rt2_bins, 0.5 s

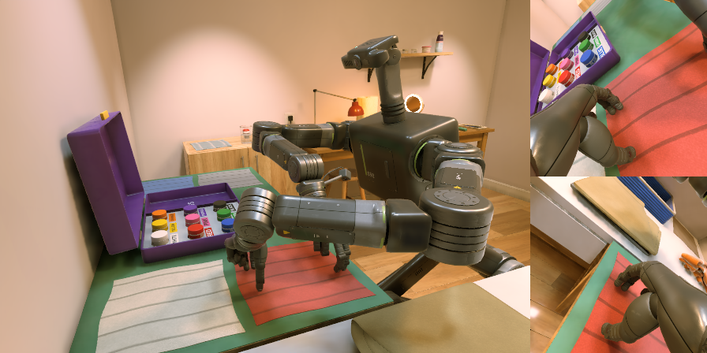R 393 195 22, 0 2 -100, 0 100 2, 62, tips 15 9 124, 24 85 125, 7 86 125, -10 41 66, -21 39 59. L 581 191 21, 0 -1 -100, 0 100 -1, 61, tips 15 -9 124, 24 -85 125, 6 -85 125, -10 -40 66, -21 -39 59. Base. Camera 724 771 440, -28 -91 -31, -95 31 -4

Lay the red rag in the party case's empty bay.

0 128 128 124 128 128 128 89 128 127 128 128 128 128 128 128 128 128 128 128 128 128 128 128 127 124 128 128 128 90 128 128 128 128 128 128 128 128 128 128 128 128 128 128 128 128 128 128
